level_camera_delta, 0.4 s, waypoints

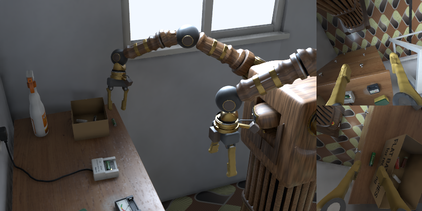R -181 756 1281, -8 93 -36, -92 -21 -34, 42. L 189 668 813, 0 100 0, 33 0 -94, 100. Camera 824, 0 51 86, 100 0 0

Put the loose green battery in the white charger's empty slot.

R486549479499501500480 L500500500500500500500
